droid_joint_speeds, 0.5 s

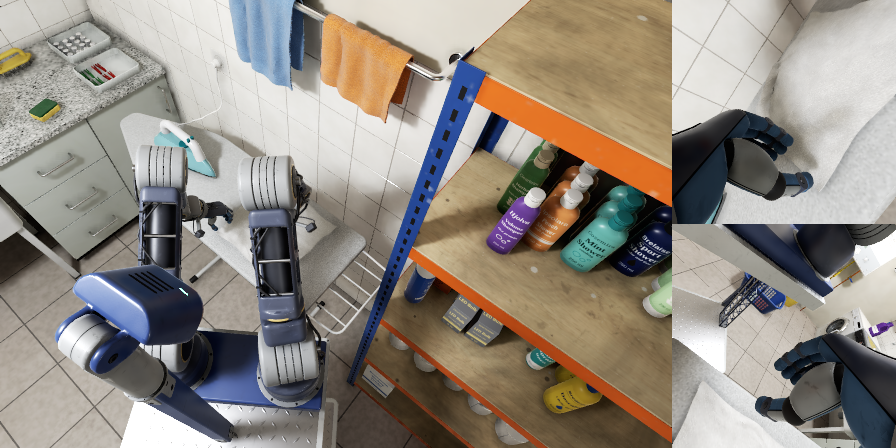R joints -15 35 -12 118 38 62 -162, 529 -32 1055, 0 0 -100, -74 68 0, 34, tips 12 16 104, 17 62 106, 3 63 105, -10 63 102. L joints 4 53 -14 112 101 42 -150, 684 162 940, 0 0 -100, -71 70 0, 35, tips 13 -16 105, 18 -63 105, 4 -63 106, -10 -64 102. Torso joints 692. Camera -32 -202 2106, 54 -1 -84, 7 -100 6

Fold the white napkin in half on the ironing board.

[0.45, 0.49, 0.54, -0.08, -0.38, -0.49, -0.08, 0.57, 0.000, 0.000, 0.000, 0.000, 0.000, 0.000, 0.000, 0.000, 0.000, 0.000, 0.000, 0.000, 0.00, 0.03, 0.00, -0.02, 0.02, 0.00, -0.02, 0.58, 0.000, 0.000, 0.000, 0.000, 0.000, 0.000, 0.000, 0.000, 0.000, 0.000, 0.000, 0.000, 0.000]
